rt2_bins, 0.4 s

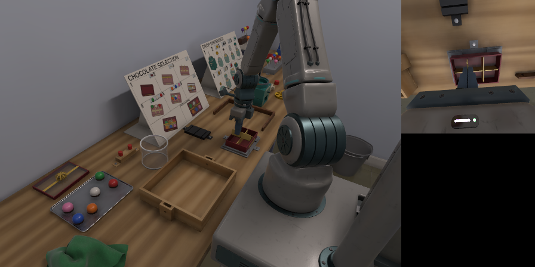R 328 -314 68, 0 0 -100, 0 -100 0, 1. Base. Camera 50 521 636, 39 -73 -56, -86 -50 6

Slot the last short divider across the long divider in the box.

0 128 128 120 128 128 128 255 128 128 128
